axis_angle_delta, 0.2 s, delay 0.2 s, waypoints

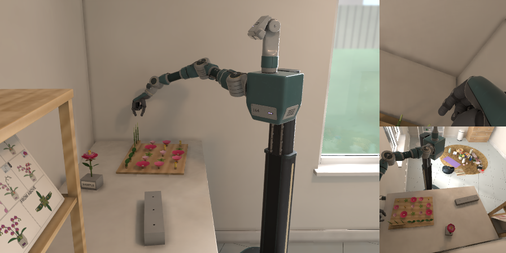R 189 -825 213, 17 13 -98, 57 -82 0, 12, tips 15 28 124, 16 66 125, 6 44 75, -10 40 66, -21 39 60. Base. Camera 1375 856 727, -67 -69 -28, -72 69 0

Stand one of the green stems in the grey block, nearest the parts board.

position: -0.6 -0.5 -1.7; rotation: -0.31 0.28 -0.91 0.9; gripper: 1.2; thumb: 0.0 0.0 0.0; index: 0.0 0.1 0.0; middle: 0.0 0.0 0.0; ring: 0.1 -0.1 0.0; little: 0.0 0.0 0.0
base: 0.0 0.0 0.1
